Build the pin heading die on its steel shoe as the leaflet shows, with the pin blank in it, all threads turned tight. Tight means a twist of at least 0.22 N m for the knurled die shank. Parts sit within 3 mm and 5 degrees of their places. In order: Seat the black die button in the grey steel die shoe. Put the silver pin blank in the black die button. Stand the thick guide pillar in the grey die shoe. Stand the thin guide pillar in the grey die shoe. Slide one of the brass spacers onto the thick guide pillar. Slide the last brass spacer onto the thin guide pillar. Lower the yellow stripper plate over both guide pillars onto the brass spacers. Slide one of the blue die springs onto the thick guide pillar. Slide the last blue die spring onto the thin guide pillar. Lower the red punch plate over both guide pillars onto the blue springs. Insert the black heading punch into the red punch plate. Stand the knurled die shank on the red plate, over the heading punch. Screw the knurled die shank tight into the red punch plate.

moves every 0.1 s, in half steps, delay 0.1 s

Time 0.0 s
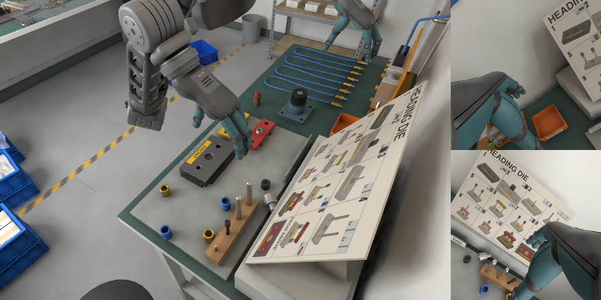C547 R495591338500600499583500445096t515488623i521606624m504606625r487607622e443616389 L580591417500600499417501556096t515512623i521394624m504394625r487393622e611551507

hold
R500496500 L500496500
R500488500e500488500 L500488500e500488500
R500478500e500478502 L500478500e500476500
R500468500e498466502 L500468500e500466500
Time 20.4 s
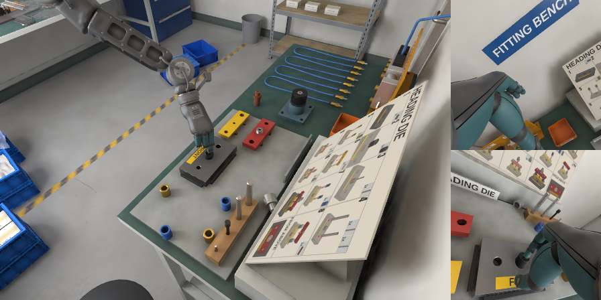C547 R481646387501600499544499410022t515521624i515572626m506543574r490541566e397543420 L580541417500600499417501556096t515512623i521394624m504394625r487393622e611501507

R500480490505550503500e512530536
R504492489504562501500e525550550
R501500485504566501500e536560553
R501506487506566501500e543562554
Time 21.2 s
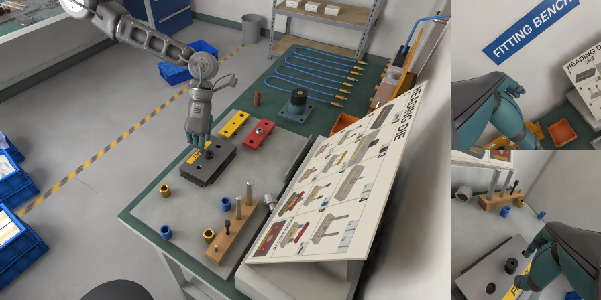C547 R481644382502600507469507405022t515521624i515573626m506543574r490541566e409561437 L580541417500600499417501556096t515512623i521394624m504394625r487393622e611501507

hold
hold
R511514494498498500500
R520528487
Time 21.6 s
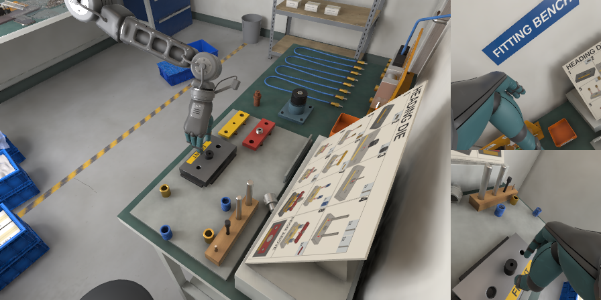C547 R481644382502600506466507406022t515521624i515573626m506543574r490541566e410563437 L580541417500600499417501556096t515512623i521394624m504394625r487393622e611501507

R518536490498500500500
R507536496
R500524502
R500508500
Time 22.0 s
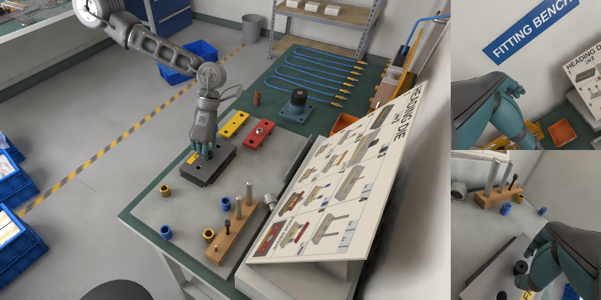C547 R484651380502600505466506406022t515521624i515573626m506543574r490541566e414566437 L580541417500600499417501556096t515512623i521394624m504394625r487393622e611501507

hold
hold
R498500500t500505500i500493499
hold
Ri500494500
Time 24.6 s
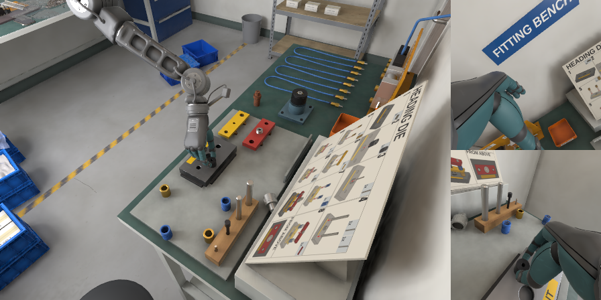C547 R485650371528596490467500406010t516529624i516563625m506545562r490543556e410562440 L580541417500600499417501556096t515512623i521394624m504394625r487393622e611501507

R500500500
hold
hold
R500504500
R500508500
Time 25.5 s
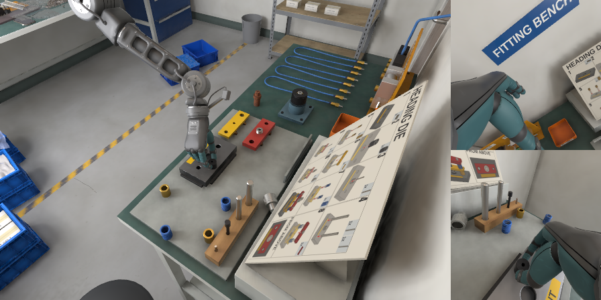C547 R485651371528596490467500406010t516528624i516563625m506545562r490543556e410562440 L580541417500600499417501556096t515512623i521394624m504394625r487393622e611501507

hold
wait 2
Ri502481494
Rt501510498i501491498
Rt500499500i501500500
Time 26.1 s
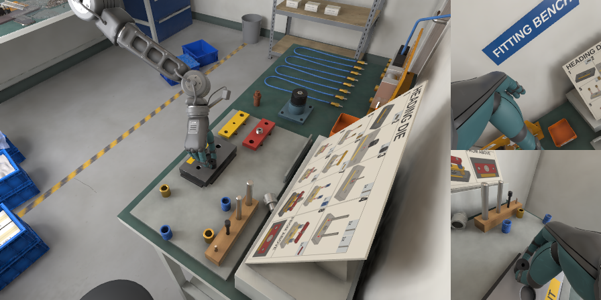C547 R485651371528596490467500406010t516528624i516563625m506545562r490543556e410562440 L580541417500600499417501556096t515512623i521394624m504394625r487393622e611501507

Rt500498500i501502500
Rt500496500i500504500
Rt499492500i499509500m500499503r500499503
Rm500499506r500499505
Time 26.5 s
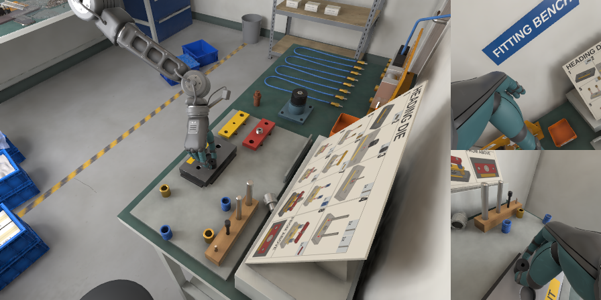C547 R485651371528596490467500406016t516525624i516567625m506545563r490543556e410562440 L580541417500600499417501556096t515512623i521394624m504394625r487393622e611501507

Rm500500507r500499505
Rt499499500m500500506r500499506
Rm500500506r500499505
hold
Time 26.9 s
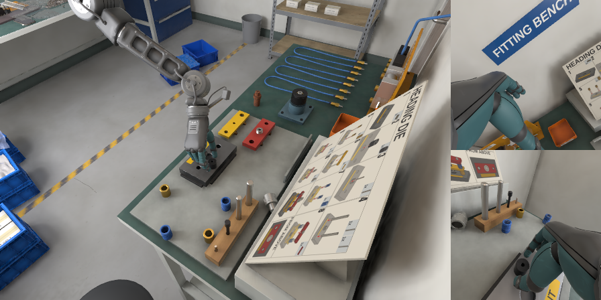C547 R485651371528596490467500406025t515519624i516574625m506544571r490541563e410562440 L580541417500600499417501556096t515512623i521394624m504394625r487393622e611501507

Ri499501500
Rr500500501
hold
hold
R500488500
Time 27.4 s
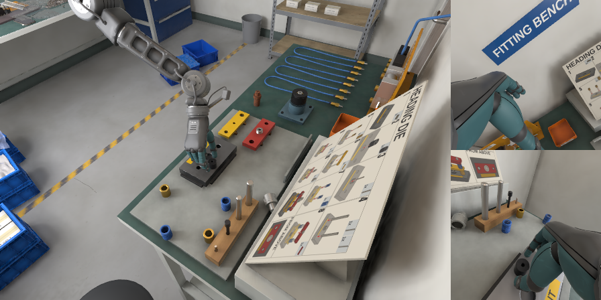C547 R485651371528596490467500406025t515519625i515575625m506544574r490541566e410562440 L580541417500600499417501556096t515512623i521394624m504394625r487393622e611501507

R500468500
R498462500503500514500
R496472501511498532500e505508466
R500486500514498538500e517518457
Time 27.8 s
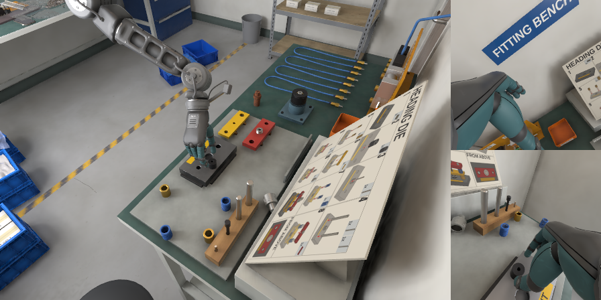C547 R484645372517598494467500406025t515519625i515575625m506544574r490541566e409562438 L580541417500600499417501556096t515512623i521394624m504394625r487393622e611501507

R498496498512498534500e523520464
R497500503509498523500
R498500500504500509500
hold
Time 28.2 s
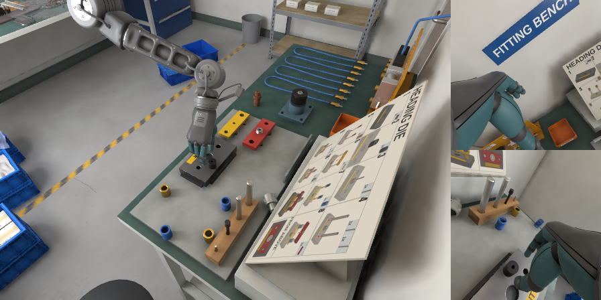C547 R483644372501600500468500405025t515519625i515575625m506544574r490541566e413565433 L580541417500600499417501556096t515512623i521394624m504394625r487393622e611501507

hold
R502502502t500502500i500498500
R510512500t501505499i501495499
R518524496500500502500t500502500i500498500
R516530497
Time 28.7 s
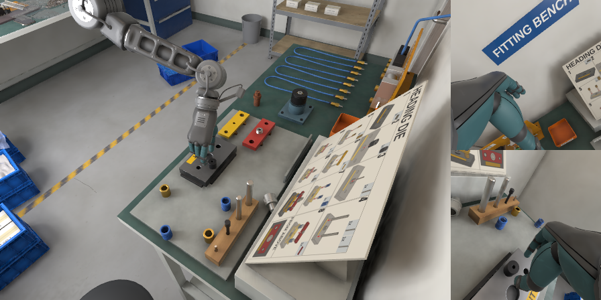C547 R484646372500600500468500405020t515522624i515572625m506544574r490541566e415567432 L580541417500600499417501556096t515512623i521394624m504394625r487393622e611501507

R508530498t500498500
R502520500t500499500
hold
hold
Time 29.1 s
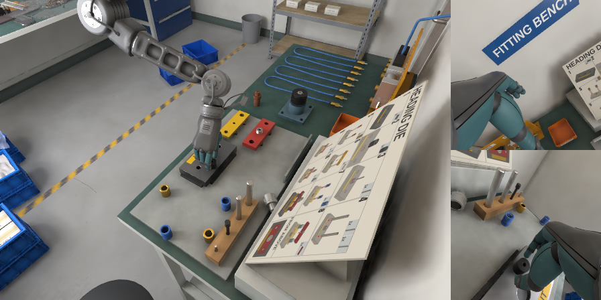C547 R486651371500600500468500405022t515521624i515573625m506544574r490541566e417569432 L580541417500600499417501556096t515512623i521394624m504394625r487393622e611501507

hold
Rt500505500i500495500
hold
Rt500505500i500494500
Rt500504500i500494500
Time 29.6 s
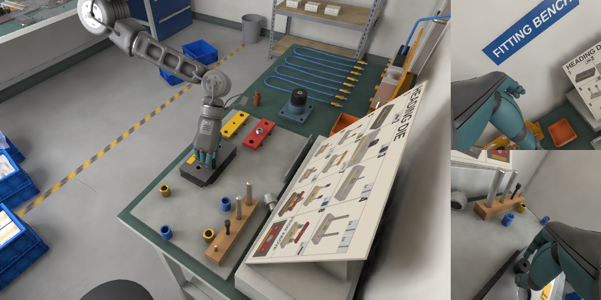C547 R486651371500600500468500405016t515525624i515569626m506544574r490541566e417568432 L580541417500600499417501556096t515512623i521394624m504394625r487393622e611501507

Rt500504500i500494500
Rt500504500i501494500
Rt500503499i501495498
Rt501512497i502488496m500500498r500500498
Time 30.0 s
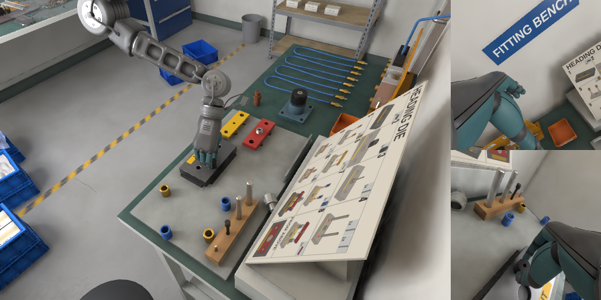C547 R486651371500600500468500405012t515527625i515564626m506544574r490541566e417568432 L580541417500600499417501556096t515512623i521394624m504394625r487393622e611501507

Rt502520494i503481493m500500497r500500497
Rt502522493i503480493m500500497
Ri503479493m500500497r500500497
Rm500500497r500500497
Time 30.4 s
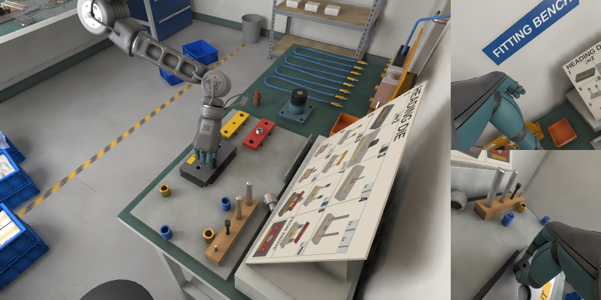C547 R486651371500600500468500405010t515529624i516563625m507544571r490541563e417568432 L580541417500600499417501556096t515512623i521394624m504394625r487393622e611501507

Rm500500497
Rm500500497r500500497
hold
R498496500m500500497r500501497
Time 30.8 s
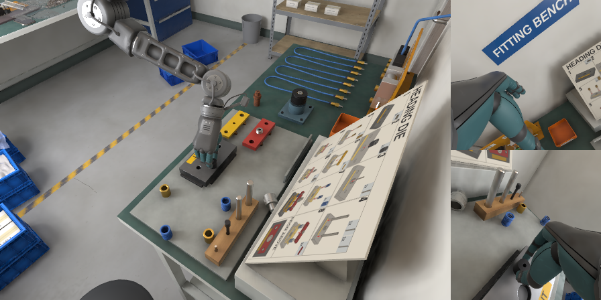C547 R486651371500600500468500405010t515529624i515563626m507544567r490541559e417568432 L580541417500600499417501556096t515512623i521394624m504394625r487393622e611501507

R498482500
R497472505500496500500m500500497r500501498
R485482524500482500500e458466497
R469498544500466500500
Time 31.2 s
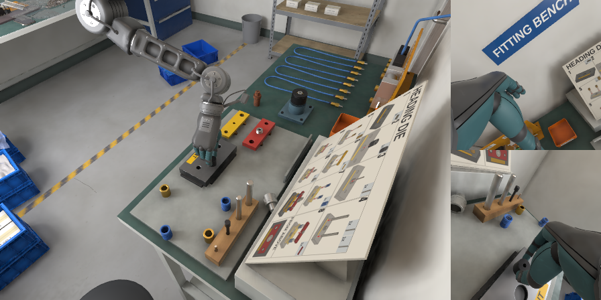C547 R486647372500600500470500404010t515529624i515563626m507544564r490542557e413565432 L580541417500600499417501556096t515512623i521394624m504394625r487393622e611501507

R465508547500464500500m500501499r500501499
R475510536500472498500
R490506519500484498500
hold
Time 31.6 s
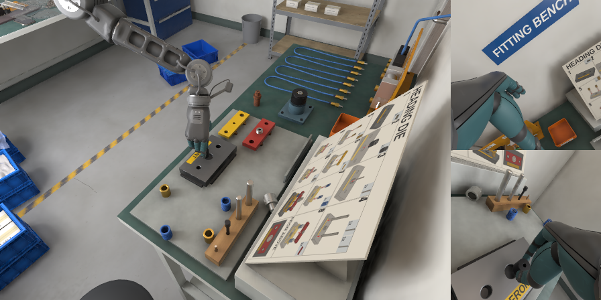C547 R479649381500600499493499400010t516529624i515563626m507545563r490543556e405556432 L580541417500600499417501556096t515512623i521394624m504394625r487393622e611501507

hold
hold
R508500498
R516502499498500498500
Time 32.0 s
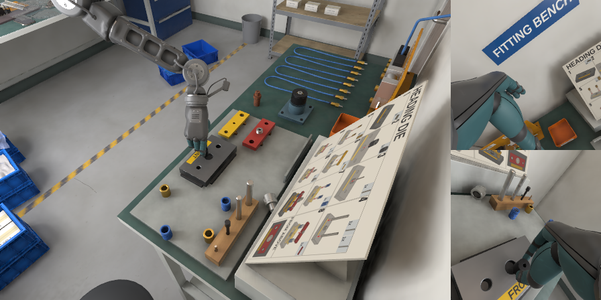C547 R480649381500600499494499400010t515529624i515563626m507545563r490543556e405557432 L580541417500600499417501556096t515512623i521394624m504394625r487393622e611501507

R518506498
R512508499498500498500
R506504499
hold
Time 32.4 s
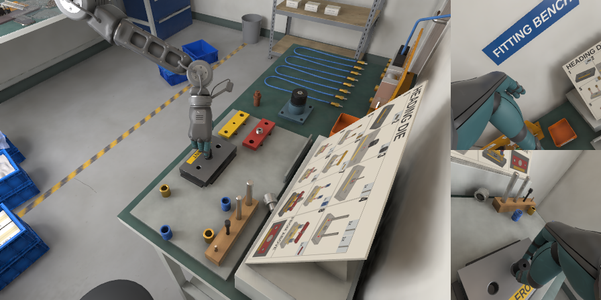C547 R483650381501600498494498400010t516529624i515563626m507545563r490543556e407559433 L580541417500600499417501556096t515512623i521394624m504394625r487393622e611501507

hold
R498502500
R498506500
R498508500
R500506500
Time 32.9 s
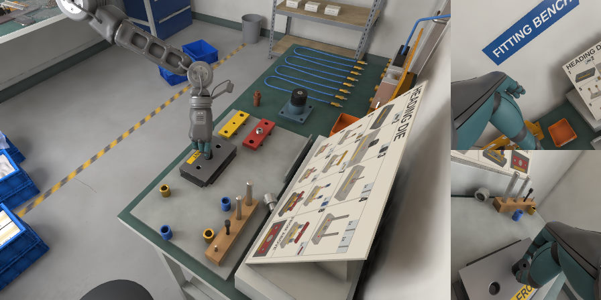C547 R483651381501600498494498400010t516529624i515563626m507545563r490543556e407559433 L580541417500600499417501556096t515512623i521394624m504394625r487393622e611501507

R500506500
R500508500
hold
hold
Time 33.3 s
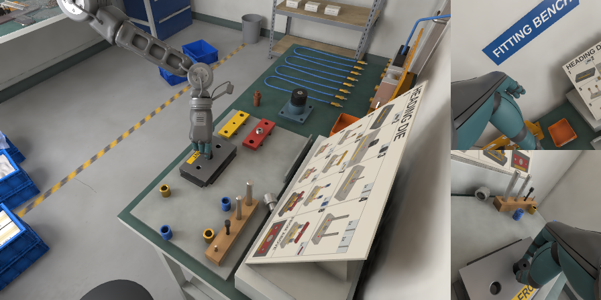C547 R483652381502600498494498400010t515529624i515563626m507545563r490543556e408560433 L580541417500600499417501556096t515512623i521394624m504394625r487393622e611501507

hold
R500502500t501511497i502489497
Rt499500500i500499500
R500502500t500498500i500502500
R500498502t500496500i500504500
R501484506500500502500t500494500i500508500m500500502r500499502e494494493
R503470512502500502500i500507500m500499507r500499505
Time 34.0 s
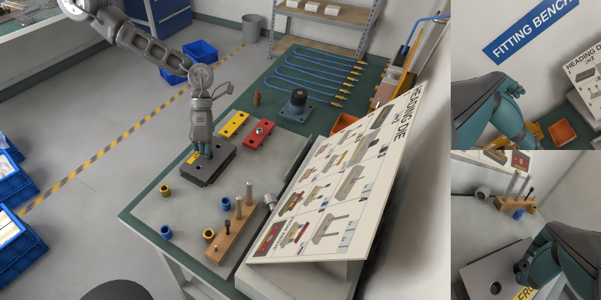C547 R483651381501600498494498400016t515525624i515566626m507545563r490543556e407559433 L580541417500600499417501556096t515512623i521394624m504394625r487393622e611501507

R504476526t500498500i500504500m500498507r500499506
R504492538502500502500m499499507r500499506
R503502530502500502500t500501500m499500505r500499505
R502500508i500499500m500500502r500499504
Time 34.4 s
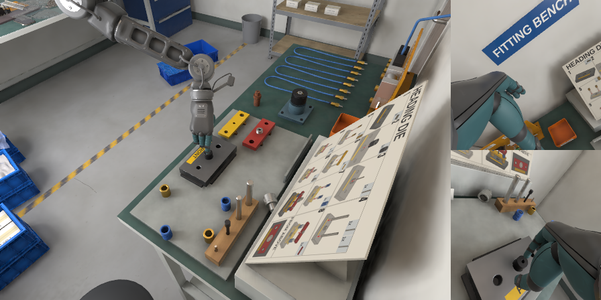C547 R484647387500600499494499400021t515522624i515572626m506543571r490541563e406558435 L580541417500600499417501556096t515512623i521394624m504394625r487393622e611501507

Rm500500502
hold
hold
R500506500
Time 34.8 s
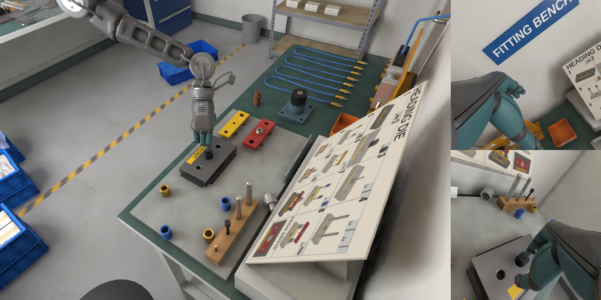C547 R484647387500600500494500400020t515522624i515571626m506543574r490540566e406558435 L580541417500600499417501556096t515512623i521394624m504394625r487393622e611501507

R498512500
R498514502
R498516502
hold
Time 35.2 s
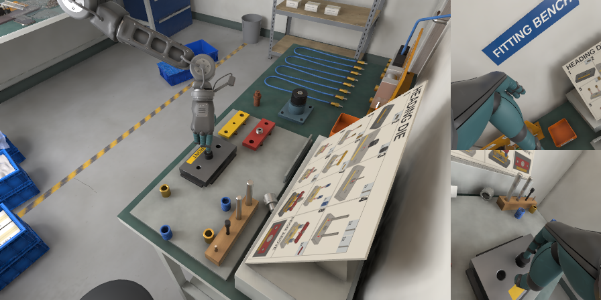C547 R484649387501600499494499400019t515522624i516570625m506543574r490540566e407559435 L580541416500600499417501556096t515512623i521394624m504394625r487393622e611501507

Ri499501500
R495512505
Ri499502500
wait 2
R495514505
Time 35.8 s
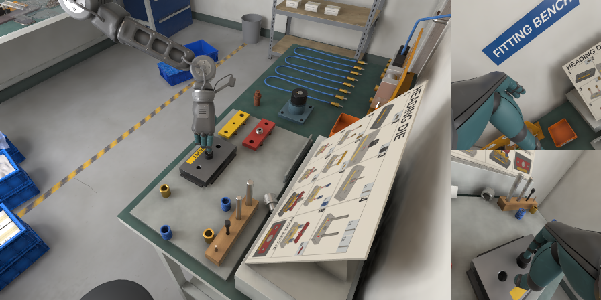C547 R484649386501600498494498400019t515522624i515570625m506543574r490540566e407559436 L580541416500600499417501556096t515512623i521394624m504394625r487393622e611501507

R495520505i499503501
R495524507502500500500
R493528508
R492532510502500502500
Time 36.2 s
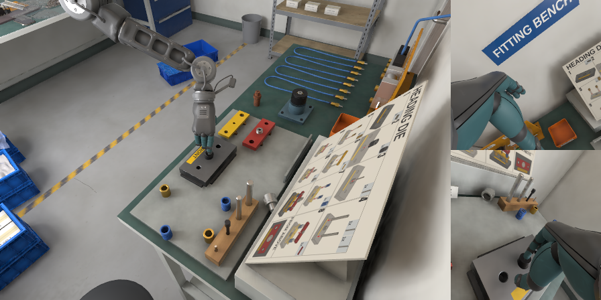C547 R485650386502600497494497400019t515522624i515569625m506543574r490540566e407560436 L580541416500600499417501556096t515512623i521394624m504394625r487393622e611501507

R492534512i499506502
R493536514505502503500
R491538514505502503500i499509502
R491538516504500501500i499510503
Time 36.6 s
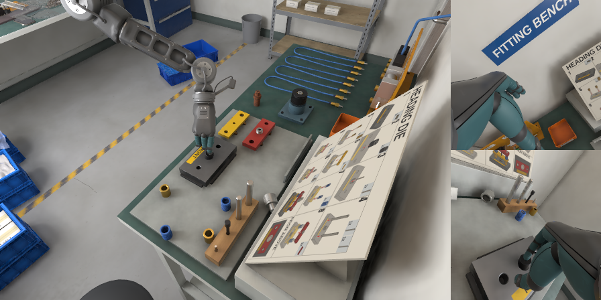C547 R485650385501600494494494400018t515522624i515567624m506543574r490540566e408561437 L580541416500600499417501556096t515512623i521394624m504394625r487393622e611501507

R491538516504500501500i499510503
R491538516i499510503
Ri499511503
Ri500512503
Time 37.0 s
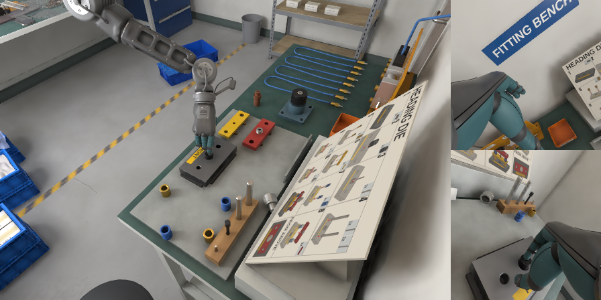C547 R485651386501600491494491401018t515522624i515568624m506543574r490540566e409561438 L580541416500600499417501556096t515512623i521394624m504394625r487393622e611501507

Ri500512503
Ri500513503
R492528510
R492510508513500503500i500513503
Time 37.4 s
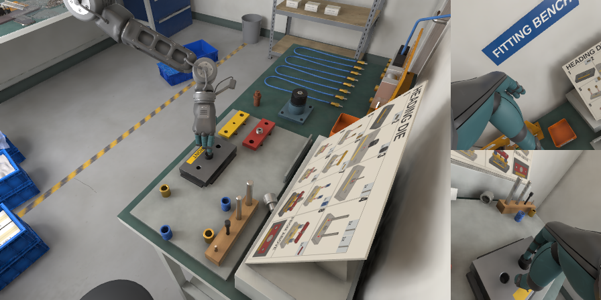C547 R485651386501600491494491401019t515522624i515570625m506543574r490540566e408561439 L580541416500600499417501556096t515512623i521394624m504394625r487393622e611501507

R487496505515500503500i500512502
R478486503515500505500
R480484500513500503500i499503499
R493488504i500493498
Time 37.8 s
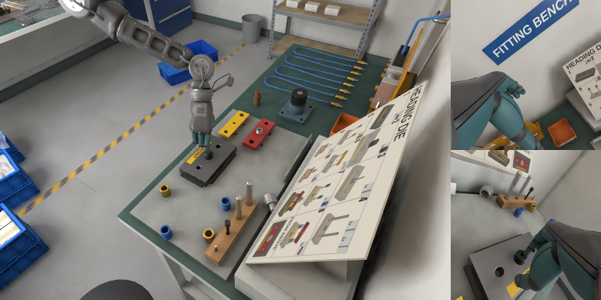C547 R481648388499600500494500400025t515522624i515581627m506543574r490540566e405558436 L580541417500600499417501556096t515512623i521394624m504394625r487393622e611501507

Ri500491498
Ri500493499
hold
R503504497
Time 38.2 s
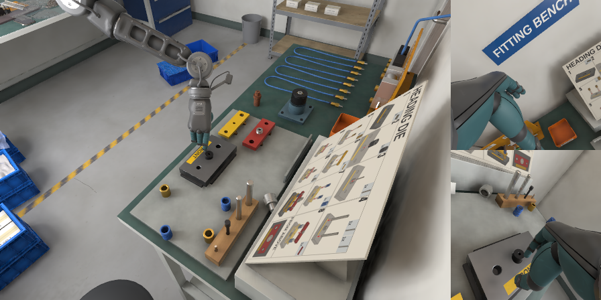C547 R481647388499600501494501400020t515522624i515572625m506543574r490540566e405557436 L580541417500600499417501556096t515512623i521394624m504394625r487393622e611501507

R507508496498502498500
R510510498
R504510501
R498510500
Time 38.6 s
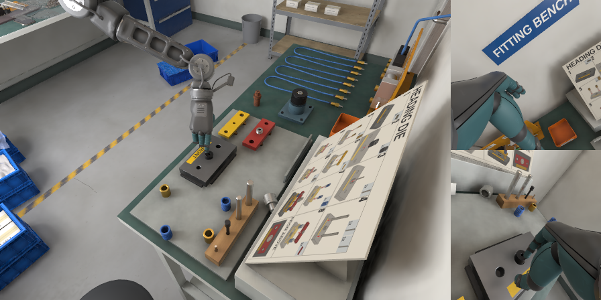C547 R483649388500600500493500400020t515522624i515572625m506543574r490540566e407559437 L580541417500600499417501556096t515512623i521394624m504394625r487393622e611501507

R496510501
R497510503e499500496
R495514505e501502496
R495514505
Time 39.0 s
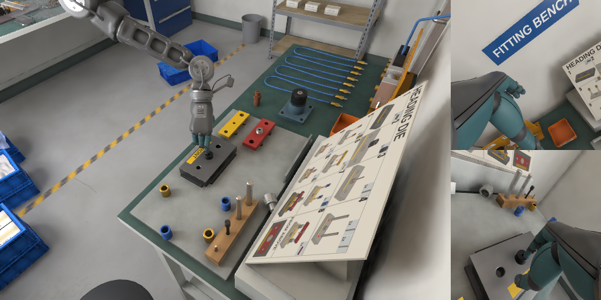C547 R482650387500600499494499400019t515522624i515570625m506543574r490540566e406559437 L580541416500600499417501556096t515512623i521394624m504394625r487393622e611501507

R497512507
R497512507
hold
Ri500502501
R497514507
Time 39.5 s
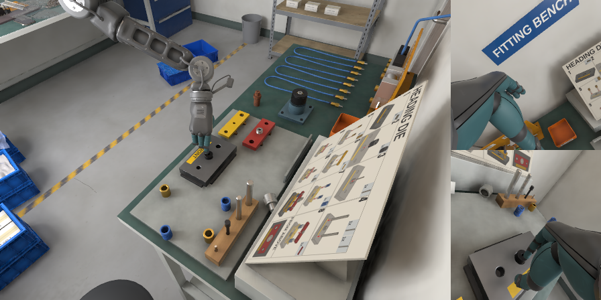C547 R482650387500600498493498400019t515522624i515570625m506543574r490540566e406559437 L580541416500600499417501556096t515512623i521394624m504394625r487393622e611501507

R497518507
R495520507
R496524509
R494528511i500504501
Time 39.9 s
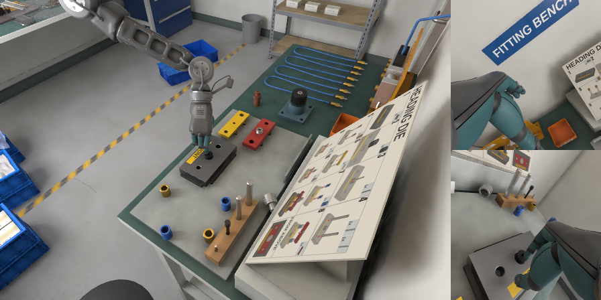C547 R482650387500600498493498400018t515522624i515569625m506543574r490540566e407559437 L580541416500600499417501556096t515512623i521394624m504394625r487393622e611501507

R494532511i500505502
R495534513i500507502
hold
Ri500510503
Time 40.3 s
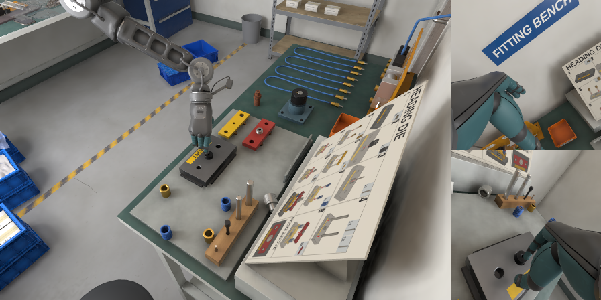C547 R482651387500600496493496400017t515522624i515567624m506543574r490540566e407559438 L580541416500600499417501556096t515512623i521394624m504394625r487393622e611501507

Ri500510503
Ri500511503
Ri500512503
Ri500513503
R497526513i500514504
R498514511i500514504
R501502504i500514503
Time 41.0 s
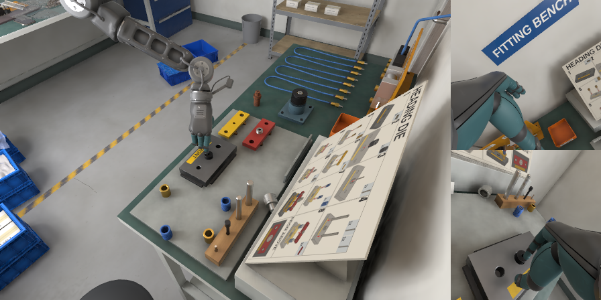C547 R482650388500600497493497400019t515522624i515570626m506543574r490540566e407559438 L580541417500600499417501556096t515512623i521394624m504394625r487393622e611501507

R505492497i500513501
R505486493
Ri500500499e497496486
R500496500i500491498
